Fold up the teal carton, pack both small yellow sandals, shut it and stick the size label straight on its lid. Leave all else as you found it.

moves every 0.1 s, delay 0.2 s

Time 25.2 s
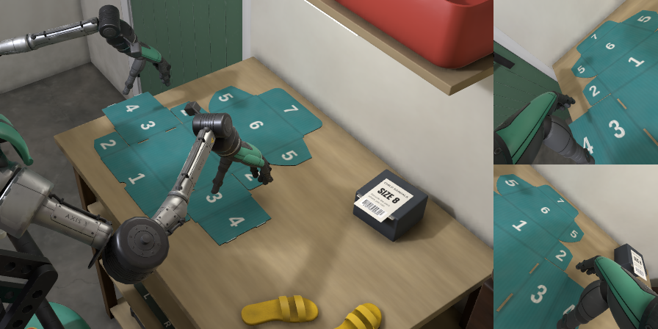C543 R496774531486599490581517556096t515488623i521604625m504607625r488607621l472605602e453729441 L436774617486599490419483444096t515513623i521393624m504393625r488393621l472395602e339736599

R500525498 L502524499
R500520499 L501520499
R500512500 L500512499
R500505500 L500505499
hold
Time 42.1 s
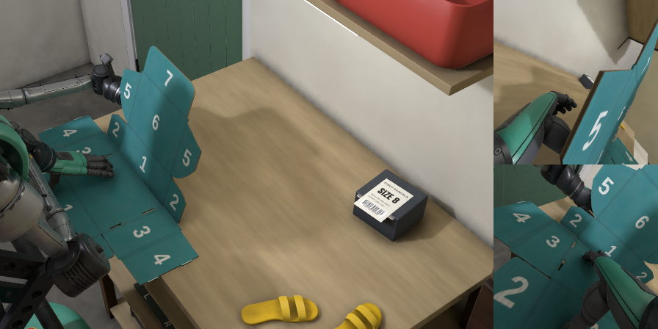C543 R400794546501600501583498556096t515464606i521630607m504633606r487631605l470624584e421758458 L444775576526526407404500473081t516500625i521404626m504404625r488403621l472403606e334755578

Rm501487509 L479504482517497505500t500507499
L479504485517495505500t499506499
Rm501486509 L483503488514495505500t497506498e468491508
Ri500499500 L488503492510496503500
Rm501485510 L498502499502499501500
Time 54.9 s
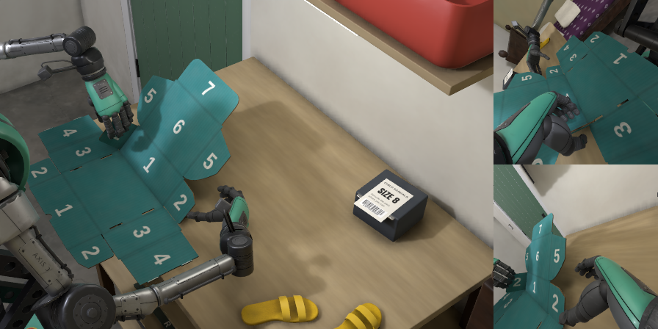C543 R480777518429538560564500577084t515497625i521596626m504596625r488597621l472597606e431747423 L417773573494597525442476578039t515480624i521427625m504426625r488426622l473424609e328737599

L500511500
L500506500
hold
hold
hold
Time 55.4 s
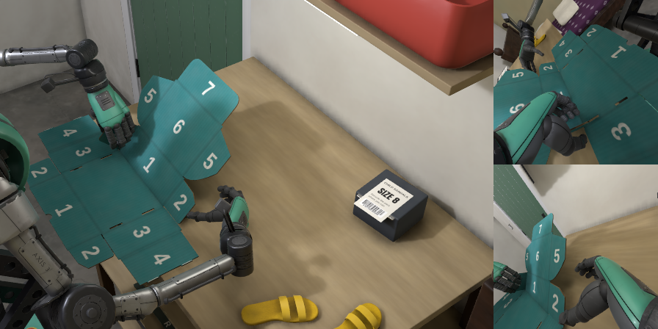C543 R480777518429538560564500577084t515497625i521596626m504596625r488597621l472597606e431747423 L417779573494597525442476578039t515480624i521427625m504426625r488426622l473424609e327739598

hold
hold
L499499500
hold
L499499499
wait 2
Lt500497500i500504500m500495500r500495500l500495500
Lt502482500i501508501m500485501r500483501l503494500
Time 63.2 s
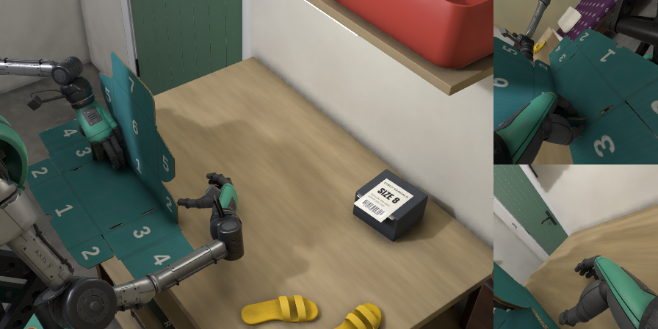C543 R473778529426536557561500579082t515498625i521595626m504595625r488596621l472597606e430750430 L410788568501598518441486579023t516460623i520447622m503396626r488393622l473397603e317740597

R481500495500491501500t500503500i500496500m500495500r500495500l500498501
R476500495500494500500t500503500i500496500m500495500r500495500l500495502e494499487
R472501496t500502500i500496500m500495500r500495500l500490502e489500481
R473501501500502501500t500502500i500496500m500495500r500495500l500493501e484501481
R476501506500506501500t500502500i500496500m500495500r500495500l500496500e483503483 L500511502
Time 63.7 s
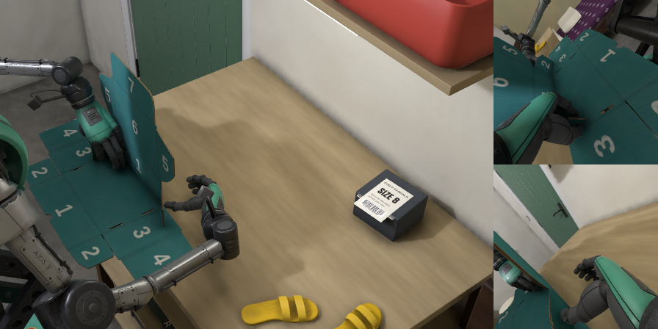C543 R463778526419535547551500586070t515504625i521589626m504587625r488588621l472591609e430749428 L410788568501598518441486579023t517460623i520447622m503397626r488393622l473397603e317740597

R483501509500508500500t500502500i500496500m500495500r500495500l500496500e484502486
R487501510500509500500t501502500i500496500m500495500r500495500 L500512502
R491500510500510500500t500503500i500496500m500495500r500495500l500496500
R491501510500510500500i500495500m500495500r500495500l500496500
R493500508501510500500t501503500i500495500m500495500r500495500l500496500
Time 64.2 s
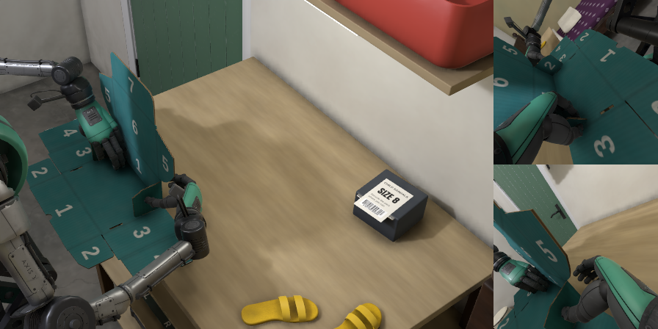C543 R453778530425535556560501580059t514507625i521583626m504579625r488580621l472581610e422750419 L410788568502598518441486579023t517460623i520447622m504397625r488393622l473397603e317740597

R496500506501509500500t501498500i500495500m500495500r500495500l500496500
R498501505500508500500i500495500m499495500r500495500l500496500
R498501505500508500500i500495500m499495500r500495500l500496500
R498501505500508501500i500494500m500495500r500495500l500496500
R499500505500508501500i500494500m500495500r500495500l500495500
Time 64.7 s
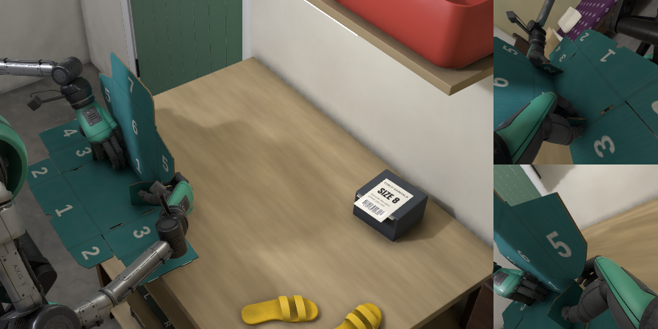C543 R450778533436535569573500568051t514506625i521574626m504570625r488571621l472574609e416750415 L410788568502598518441486579023t517460623i520447622m503397626r488393622l473397603e317740597

R500500504500507500500i500494500m500495500r500495500l500495500
R501501502500505500500i500494500m500495500r500495500l500495500
R501501502500504500500i500494500m500495500r500495500l500494500
R502501502500504500500i500494500m500495500r500495500l501494500
R502501502500504500500i500494500m500495500r500495500l501494500
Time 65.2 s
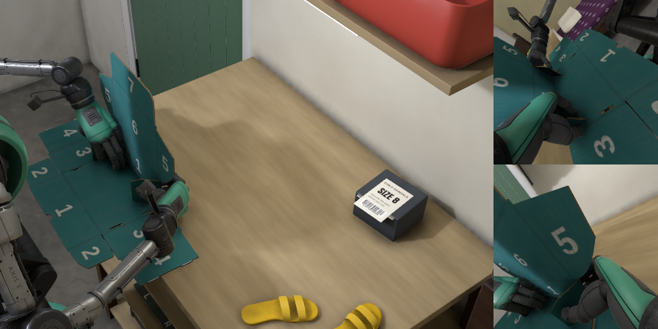C543 R449778535443534575580500560044t514506625i521565626m504563625r488564621l472567610e413750413 L410788568502598518441486579023t517460623i520447622m503397626r488393622l473397603e317740597

R502501502500504500500i500494500m500494500r500495500l500494500
Ri500494500m500494500r500495500l500494500
Ri500494500m500494500r500495500l500494500
Ri500493500m500495500r500495500l500495500
Rt501507500i500498499m500500499r500494500l500495500
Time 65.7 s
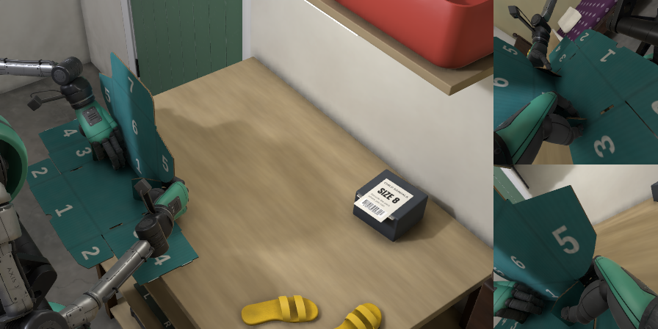C543 R450778535448534578583500556034t515505625i521555626m504553626r488555622l472556610e413750412 L410788568502598518441486579023t517460623i520447622m503397626r488393622l473397603e317740597

R502501502t501511500i500498498m500500499
Rt501511499i500498498m500499498
Rt501516498i500491498m500492499r500498499l500497499
Rt500514498i500490498r500498499
Rt500512499i499489497m501492499r501497498
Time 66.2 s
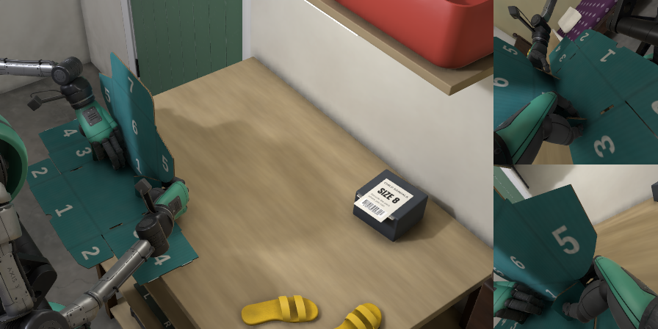C543 R450778536448534578583499556019t516516624i521551625m504551625r487550622l472550609e413750412 L410788568502598518441486579023t517460623i520447622m503397626r488393622l473397603e317740597

Rt500510499i498489496m501493497r500499499 Lm501494499l499498499
R500501500t500506499i499492496m501495497 Lm502490499
R502501499499499501500t500499500i501500500m500501500r500501501 L500511502m502490499
R505501498499498501500t500496500i501504501m499503501r500501501l500501500 Lm502492500
R508501498500498500500t500496500i500504501m499504501r500502501l500502500 L500511501m503494501
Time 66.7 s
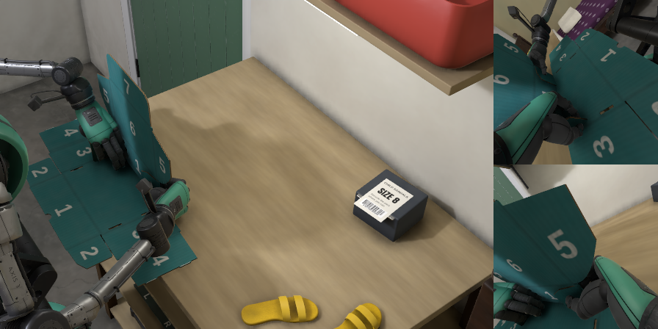C543 R450778536448534578583500556005t515526623i521545624m504545624r488548620l472549609e413750412 L410788568502598518441487579023t517459623i520447622m504396624r488393622l472396602e317740597

R509501498500498500500t500497500i500504501m500504501r500503500l500503500 Lm503496501
R509501498500497500500t500498500i500504501m500504500r500503500l500503500
R509501497500495500500t500496500i500508500m500507500r500508500l500506500 L500512502
R509501496500495500500t500490500i500518500m500516500r500514500l500514500
R509501495499495501500t500485500i500520501m500526501r500524500l500526501
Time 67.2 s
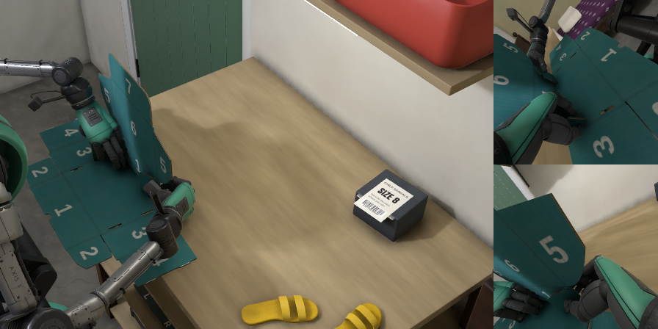C543 R453778534443535575580500560021t515517624i522552625m503553625r488554621l472553609e414750414 L411788568502598518440486579023t517459623i520447622m504396624r488393622l472395602e317740597

R511501493499496500500t500480499i500525500m501525500r500519501l499523501
R513501491498497499500t500478498i500522500m501517500r500519501l499523500
R514500490498498499500i499521499m500518499r500517501l501518497
R514500488498498498500t502495500i499513500r500516499l502512497
R517499482496498496500t500503502l502506498
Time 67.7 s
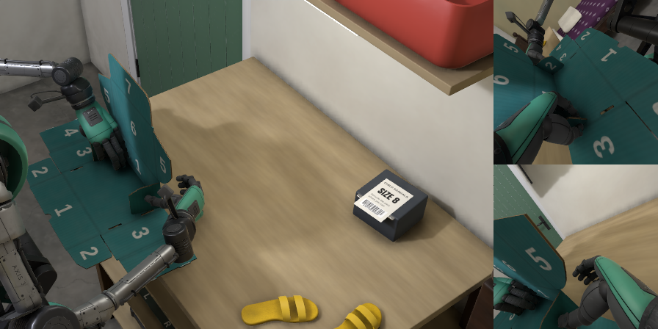C543 R458778530439536571576500565079t515490623i522585626m504583626r488582623l470587610e417750415 L411788568502598518440486579023t517459623i520447622m504396624r488393622l472395602e317740597

R519498477494499495500t499505502i500502500m500503500e511483485
R516497479493500496500t499506501e511481484
R511497485492500497500t499505501
R511496486490501496500t500504500
R514494482487501495500t500504500
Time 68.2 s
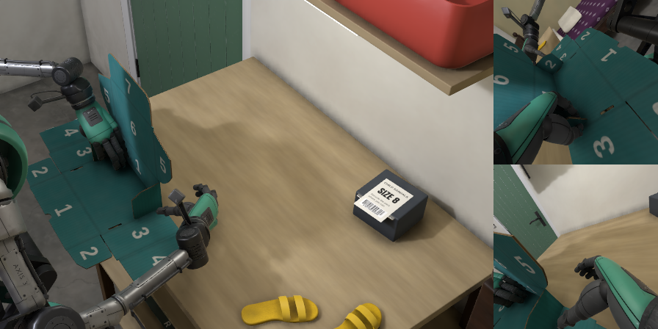C543 R466777519441548565575502566085t515494625i521595625m504595625r488595621l473596607e422742408 L411788568502598518440486579023t517459623i520447622m504396624r488393622l472395602e317740597

R514494480485501494500t500504500
R513495482484501494500
R509496486484501493500
R506497490484501493500
R504498492484501493500
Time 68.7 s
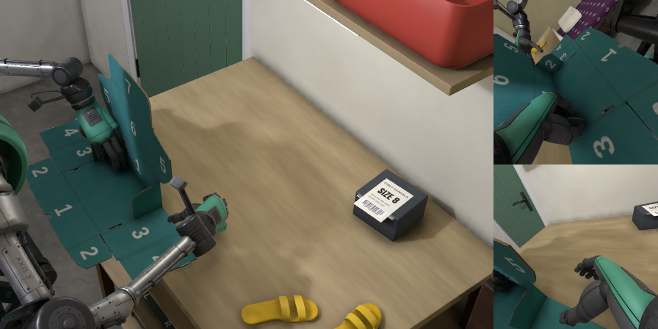C543 R472775509449569551577510563081t515499625i521595625m504595625r488595621l473596607e430726400 L411788568502598518440486579023t517459623i520447622m504396624r488393622l472395602e317740597

R504498493484501493500
R504499493485501493500
R504499493486501493500
R503500495489501495500
R503500497492501496500
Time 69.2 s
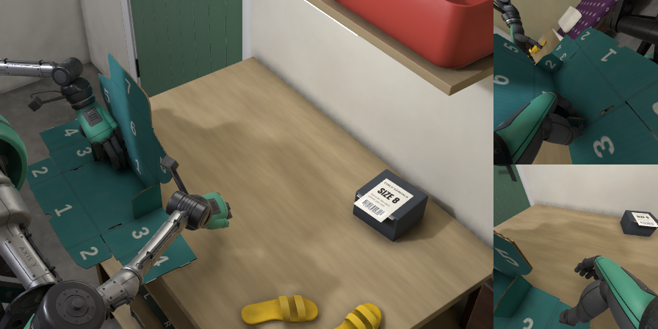C543 R473775504461587531581516557080t515499625i521595625m504595625r488595621l473596607e435717399 L411788568502598518440486579023t517459623i520447622m504396624r488393622l472395602e317740597

hold
R502501500498500500500
hold
hold
hold
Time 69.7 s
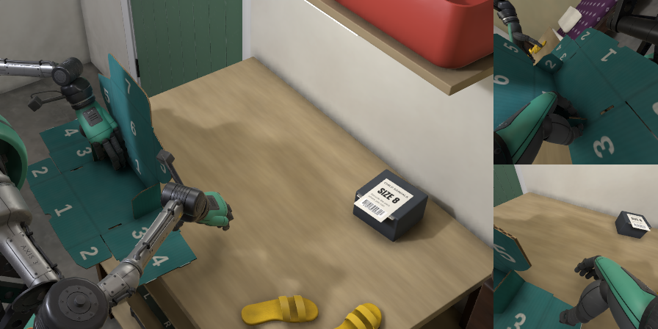C543 R474775502464590525582518554080t515499625i521595625m504595625r488595621l473596607e436717400 L411788568502598518440486579023t517459623i520447622m504396624r488393622l472395602e317740597

B499500500
L501511503 B498500500
L502511504 B497500500
L503511505 B495500499
R501500501 L505511506 B494501499
L506511506 B493501499
L507512507502500504500 B492501500
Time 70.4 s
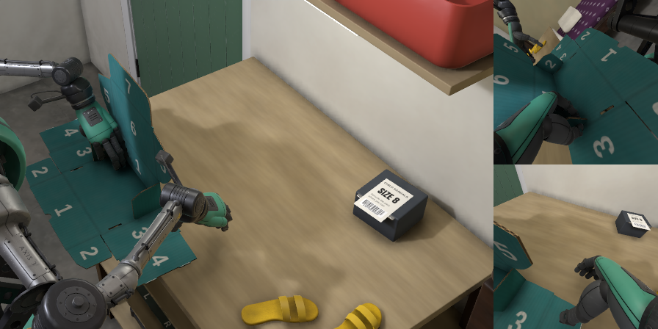C543 R473775501464590525582518554080t515499625i521595625m504595625r488595621l473596607e434717399 L411788568501598518441486579023t517459623i520447622m504396624r488393622l472395602e317740596

L508512508 B490500499
L509511509 B489501499
L509511509 B488501499
L510511510 B488501499
L511511511 B487501499
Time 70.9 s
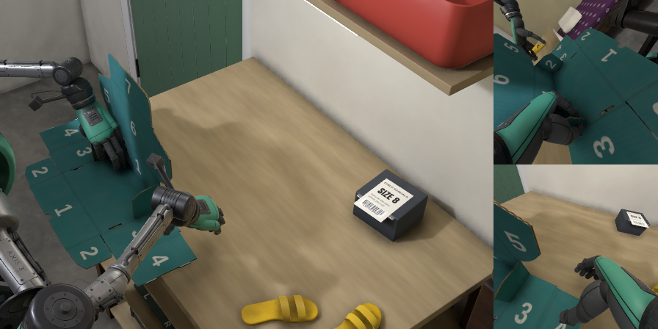C543 R469775499464590525582518554080t515499625i521595625m504595625r488595621l473596607e429717396 L411788568501598518440487579023t517459623i520447622m504396624r488393622l472395602e316741593

L512511510 B486501499
L513511511 B484501499
L513511512 B484501498
L514511512503499504500 B483501498
L514511512 B483501499
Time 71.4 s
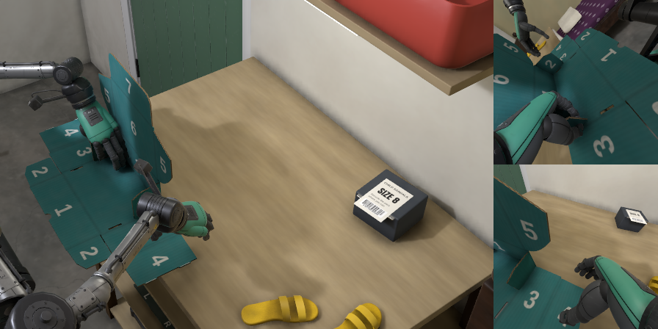C543 R462775494464590525582518554080t515499625i521595625m504595625r488595621l473596607e423717392 L411789568501598518441486579023t517459623i520447622m504396624r488393622l472395602e316741589

L515511512 B483501499
L515511513 B483501499
L515512513 B482501498
L515512513 B482502498
L515511513 B482502498
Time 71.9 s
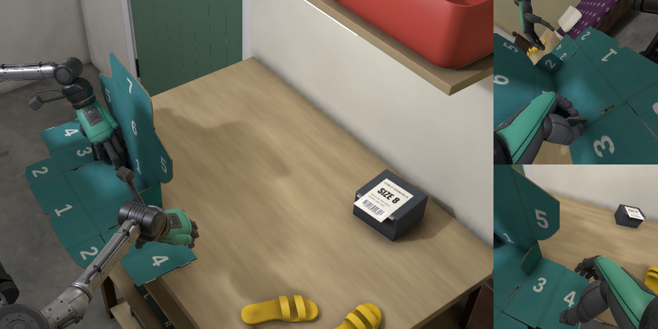C543 R455775489464590525583518554080t515499625i521595625m504595625r488595621l473596607e415717387 L411788568501598518440486579023t517459623i520447622m505395624r488393622l472395602e316741583

L515512513502500503500 B482501499
L514512513 B483501499
L514511512 B483501499
L514511511 B484501498
L514511512 B484501498
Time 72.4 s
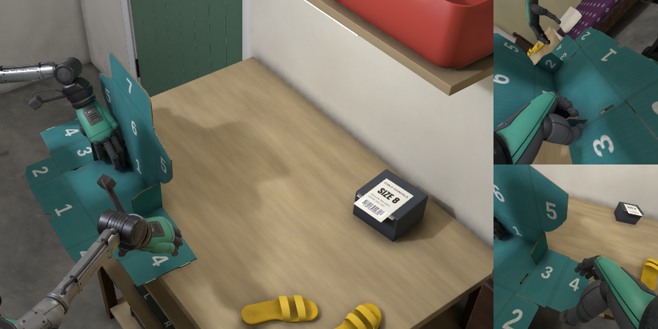C543 R447774484465590526583517553080t515499625i521595625m504595625r488595621l473596607e406717382 L411789568501598518440486579024t517459623i520447622m505394624r488393622l472395602e316740578

L513511511 B485501498
L513511511 B485501499
L512511510502499504500 B486501499
L511511509 B487501499
L510511509 B488501499
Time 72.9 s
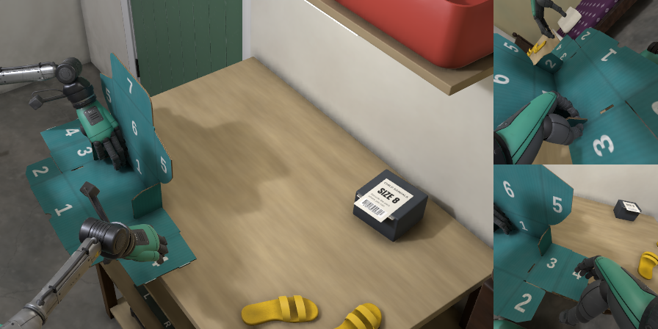C543 R440774479465590526583518553080t515499625i521595625m504595625r488595621l473596607e399717377 L411788568501598518441486579024t517459623i520447622m505395624r488393622l472395602e317738573

L509511508 B489501499
L508511507 B491501499
L507511506 B492500499
L506512506 B493500500
L505512505 B494500500
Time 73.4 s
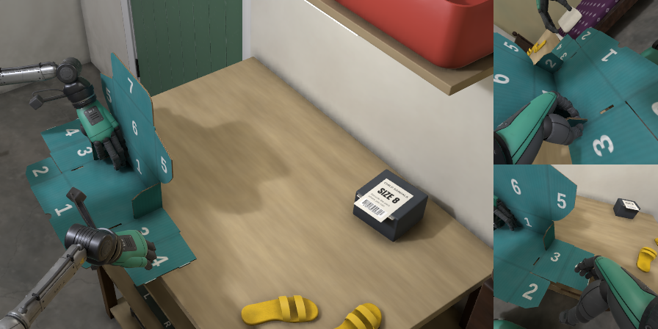C543 R435774476465590526583517552080t515499625i521595625m504595625r488595621l473596607e394717374 L411788569500598518440486579024t517459623i520447622m505394624r488393622l472395602e318736569

L504511504 B495501500
L503511504
B498500500
hold
L501513502
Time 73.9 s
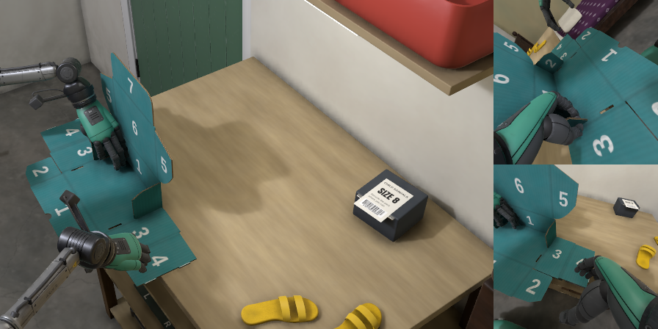C543 R433774474465590526583517552080t515499625i521595625m504595625r488595621l473596607e392717373 L411788569500598518440486579024t517459623i520447622m505394624r488393622l472395602e318735567

hold
L500514502
hold
hold
R501502501499501498500i500498500m500499500r500498500l500501499 L500514502
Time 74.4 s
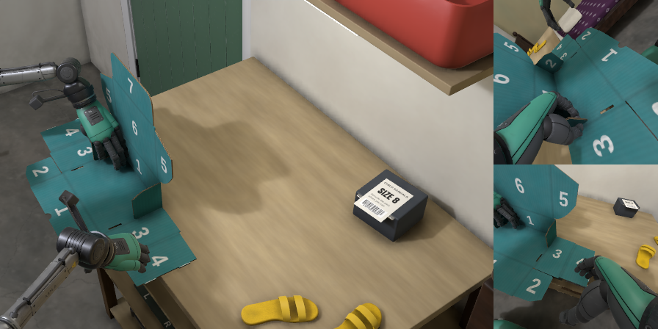C543 R433774474465590526583517552080t515499625i521595625m504595625r488595621l473596607e392717373 L411789569501598518440486579024t517459623i520447622m505395624r488393622l472395602e318735567

R500503501498503494500t500504500i500495500m500495500r500494500l500497501
R498504502496504489500i500495500l500493503
R496505502495505486500i500495500m500495500r500495500
R495505502495506485500t500503500i500496500m500496500r500497500
R496506502495507484500t500503500 L500515502
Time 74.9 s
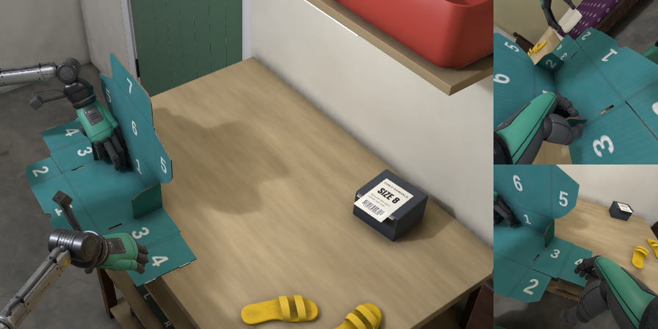C543 R433775474474593524587512549073t515502625i521590625m504591625r488590621l472593608e391717372 L411789568501598518440487579023t517459623i520447622m505395624r488393622l472395602e318735567

R497506503495507483500t500503500 L500515502503500504500
R497507503495507483500t500501500i500498500 Lm498498502
R496508503496505483500t500509500i500494500m500496499 Lm497500503
R495510504498504482500t500500499i500499500m500499500 Lm497501503
R494514505501501482500t500500499i500502500e481519502 Lm496502503l499500500
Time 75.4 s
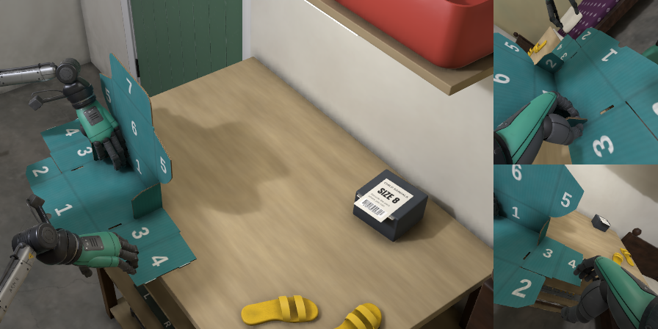C543 R431778474508598517592486536065t515506625i521585625m504587625r488587621l473589609e385728374 L411789568501598518440487579023t517459623i520447622m505395624r488393622l472395602e318736567

R493517506504498482500t500497500e479516500
R492519507505496482500e477516499 Lm496501503
R491520507505496482500e474518501
R491519507505496482500e474518503
R491519508505496482500e474518506
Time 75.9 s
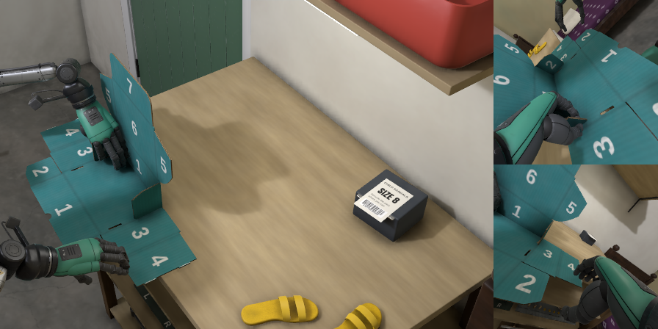C543 R428784476536591521584459535064t515507624i521586625m504586625r488587621l473589609e376736374 L411789568502599517441487580022t516459623i520447622m504397625r488393622l472395602e318736567

R488518515505497484500e476522512
R485513524505497485500
R480508535505498488500
R477504543504499491500
R475501547503500494500
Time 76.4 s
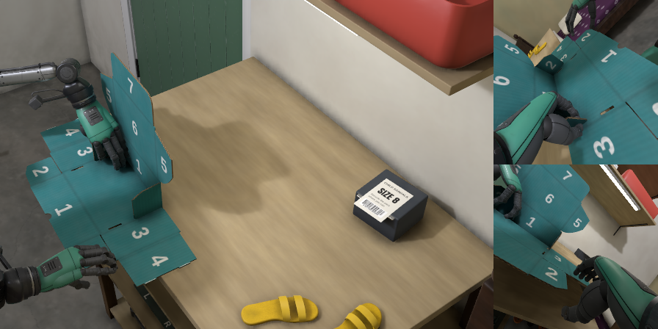C543 R421792484561572533564431534064t515507625i521586625m504586625r488587621l473589609e361749382 L411788568502599517441488580022t516459623i520447622m504397626r488393622l471395602e318736567

R475500548
R474500548501500499500
R474500548
R475500546500500499500
R476500544500499499500
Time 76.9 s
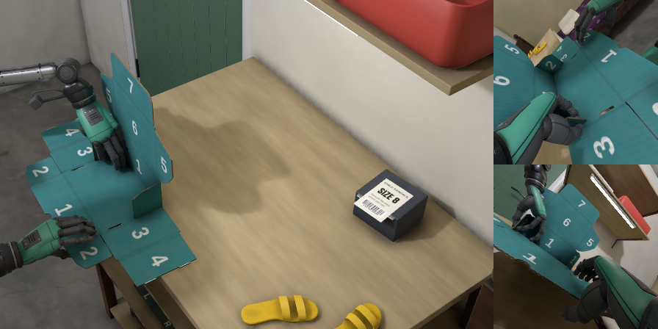C543 R407792508567566535558424530064t515507625i521586625m504586625r488587621l473589609e352761402 L411788568502599517441488580022t516459623i520447622m504397626r488393622l471395602e318736567

R481501535
R488501525
R495501513500500500500
hold
hold
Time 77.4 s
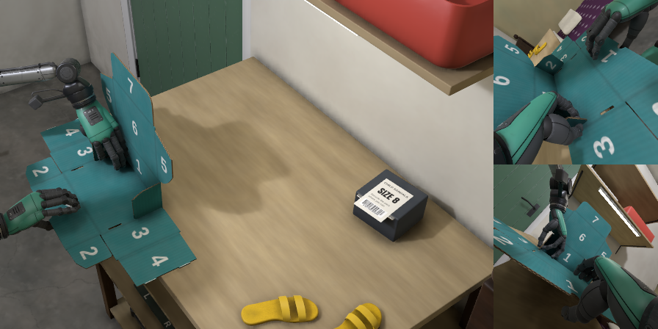C543 R397792525567565536557424531064t515507625i521586625m504586625r488587621l473589609e347765416 L411788568502599517441488580022t516459623i520447622m504397626r488393622l471395602e318736567

hold
hold
R503502502
hold
R503502503
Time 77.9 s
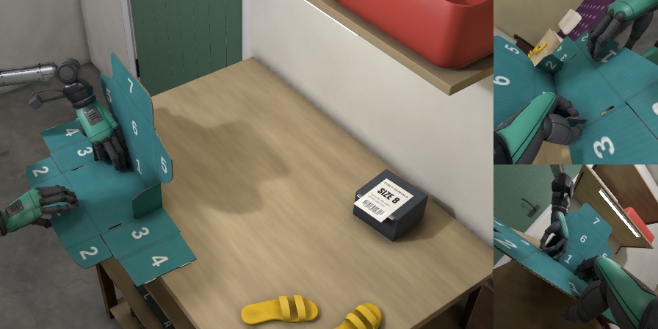C543 R397792526568564536557423530064t515507625i521586625m504586625r488587621l473589609e347765416 L411788568502599517441488580022t516459623i520447622m504397626r488393622l471395602e318736567

hold
hold
hold
R499500503501500500500
R496497505501500499500
R495490506501500498500
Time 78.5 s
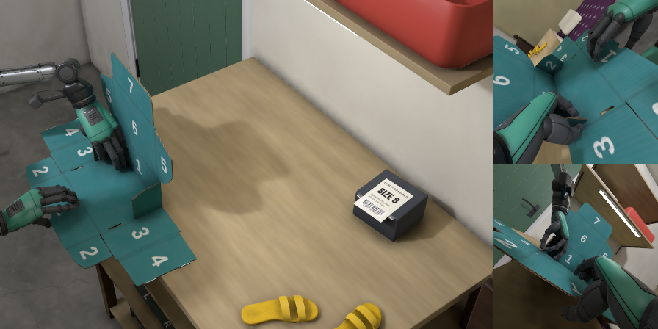C543 R396792526568564536556423530064t515507625i521586625m504586625r488587621l473589609e347765417 L411788568502599517441488580022t516459623i520447622m504397626r488393622l471395602e318736567

R496483506501500498500
R499477504
R504473504500500501500e501500498
R509472506499500502500
R514473509498500503500
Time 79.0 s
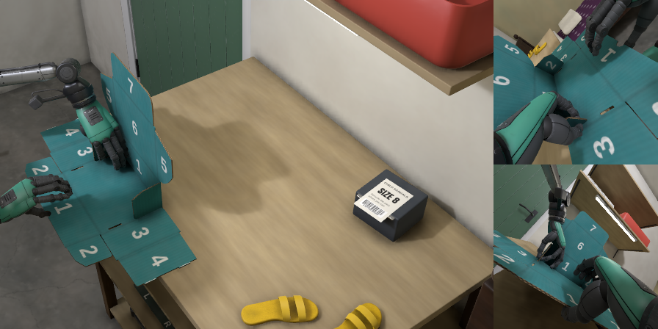C543 R394782528569562537555422529066t515505624i521586625m504586625r488587621l473589609e346765417 L411788568502599517441488580022t516459623i520447622m504397626r488393622l471395602e318736567

R519477511497499505500t500505500e508501510
R523480514497499507500e518500513
R525484516496499508500t501508500e525500517
R527488517495499509500t502510500e528498519
R528494518495498509500t503511501e531497520
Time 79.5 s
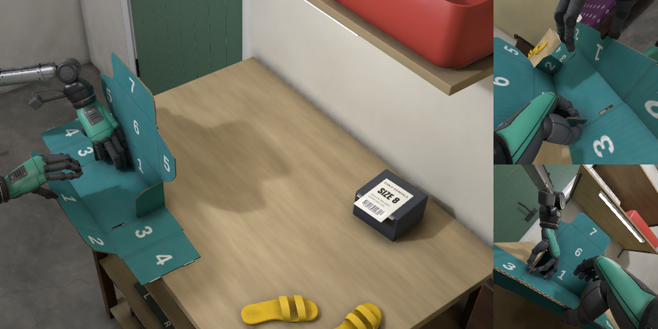C543 R401772532563569535561427533070t513501624i521586625m504586625r488587621l473589609e350765420 L411788568502599517441487580023t516459623i520447622m502396626r488393622l471395602e318736567

R529499519495498510500t504510501e533495519
R528506518495498510500t504510501e533493518
R526509517495498509500t504509500e533491515
R522512514496498506500t504508500e530490510
R518512511497498504500t504507500e525491506
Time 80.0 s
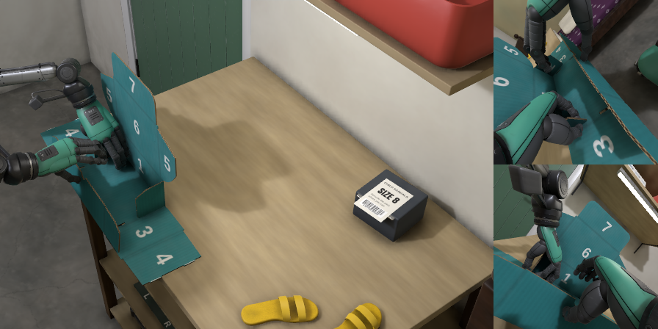C543 R414770541549582530571443542063t513508624i521586625m504586625r488587621l473589609e368762432 L411788568502598517441488580023t516459623i520447622m502396626r488393622l471395602e318736567

R512509506t504505500e515494503
R505505502
R496500496501502499500
R488495490502503498500t502503500
R483493484502503497500
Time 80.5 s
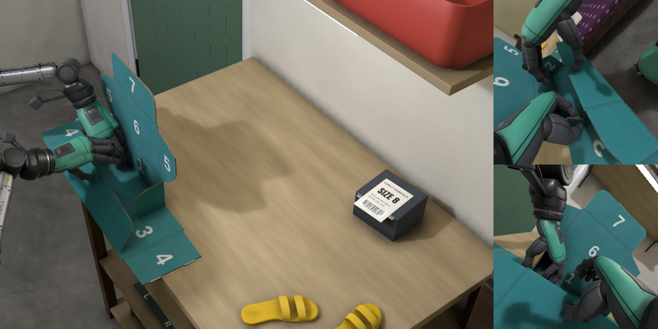C543 R417772542546584529572446544060t516511624i521586625m504586625r488587621l473589609e374760433 L411788568502599517441488580023t516459623i520447622m502396626r488393622l471395602e318736567

R481495480502503497500t501501500e483507482
R483499476501503498500
R486502473501503499500t499500500
R488502467501502501500t498499500
R488502460501501504500t498498500
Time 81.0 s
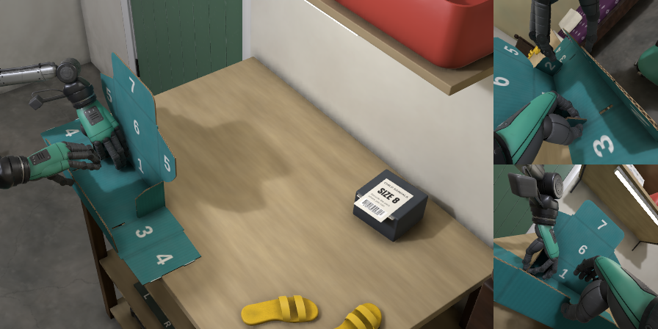C543 R407769531551581529571441539060t518511624i521586625m504586625r488587621l473589609e368763423 L411788568502599517441488580023t516459623i520447622m502396626r488393622l471395602e318736567

R489502454502501506500t498497500
R489502451503501508500e497487446
R492504450504500509500
R496507450505498509500
R503515452506496511500
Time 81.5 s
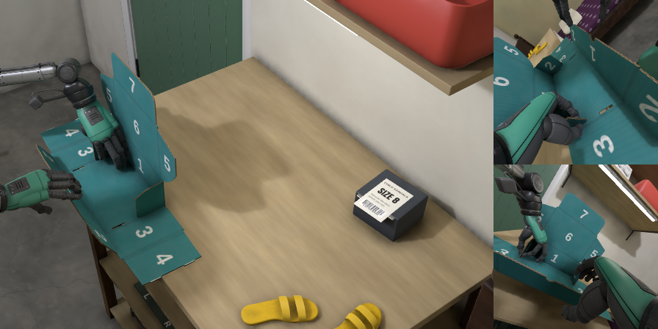C543 R400769508542584534577447536063t515508624i521586625m504586625r488587621l473589609e365758398 L411788568502599517441488580023t516459623i520447622m502396626r488393622l471395602e318735567

R509521455508494513500
R514526461509493514500
R517527467509493514500e524443463
R517525478507495512500e519461480
R515520489504497508500
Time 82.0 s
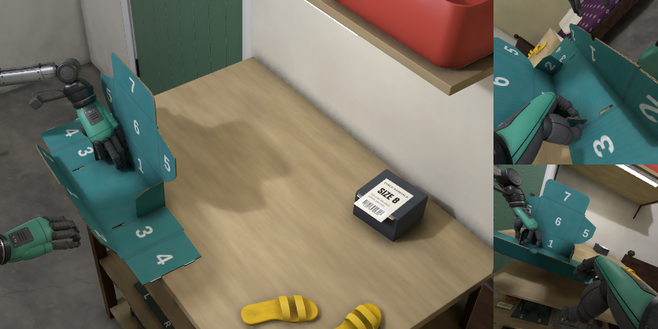C543 R403779486520584550583458537063t515508624i521586625m504586625r488587621l473589609e373732370 L411788568502599517441488580023t516459623i520447622m502396626r488393622l471395602e318735567

R509512497502499504500
R505504500
hold
hold
hold
hold
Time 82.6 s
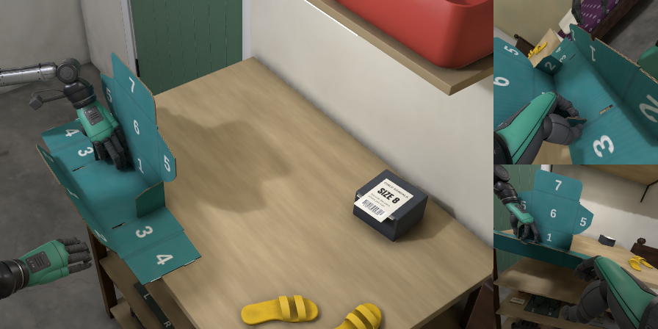C543 R406784483513583554585462538063t515508624i521586625m504586625r488587621l473589609e376727367 L411788568502599517441488580023t516459623i520447622m502396626r488393622l471395602e318736567

R501500502
R501500503
hold
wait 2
R519501509500502502500t500505500i500495500m500495500r500495500l500497500
R535500517500505503500
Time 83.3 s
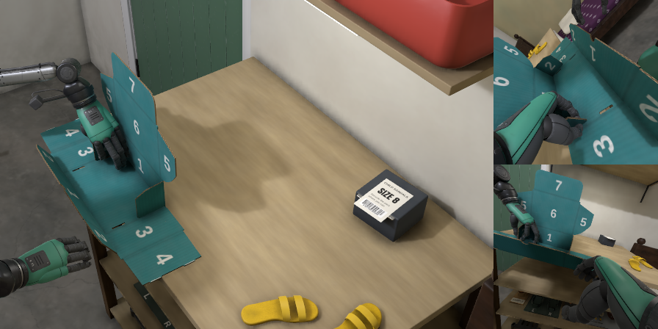C543 R406784484513583554585462538063t515508624i521586625m504586625r488587621l473589609e376727368 L411788568502599517441488580023t516459623i520447622m502396626r488393622l471395602e318736567

R540499523501507504500t500505500i500495500m500495500r500495500l500497499
R534499525501508505500t500504500i500495500m500495500r500495500l500497500
R528499527500507505500t500504500i500495500m500495500r500495500l500496500e511522527
R522499529500505505500t500504500i500495500m500495500r500495500l500495500e512519528
R514499530500501505500t500504500i500495500m500495500r500495500
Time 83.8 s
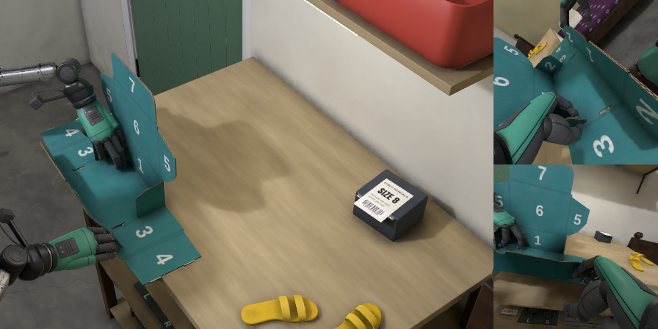C543 R421783493513583554590468528049t515514624i521578625m504578626r488580621l473583609e379736375 L411788568502599517441488580023t516459623i520447622m502396626r488393622l471395602e318736567

R506499528501498506500t500504500i501496500m500495500r500495500l500496500
R500499523500496505500t500504500i501496500m500495500r500495500l500495500
R496500519499495504500t500504500i501496500m500494500r500495500
R495500518499494503500t500504500i500496500m500494500r500495500l500496500
R495500517499494504500t500504500i500496500m500494500r500495500l500495500
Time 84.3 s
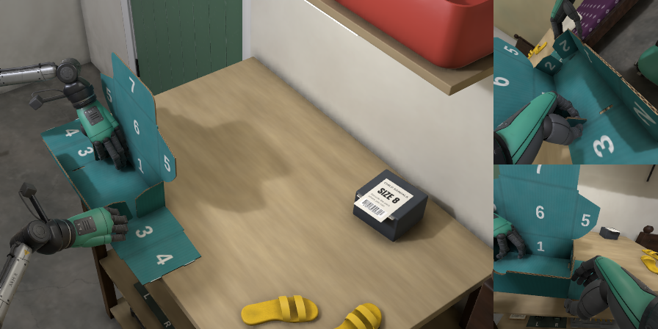C543 R424782506504584554592476530033t515521624i521569625m504569626r488571621l473575609e385743388 L411788568502599517441488580023t516459623i520447622m502396626r488393622l471395602e318735567

R495500513499493504500t500504500i500501500m500494500r500495500l500495500
R497500509498493504500t500505500m500494500r500495500l500495500
R498499507498494504500t500499500m500494500r500495500l500495500
R498499507498494504500m500494500r500495500l500495500
R497500507498493504500t501503499m500499499l500494500
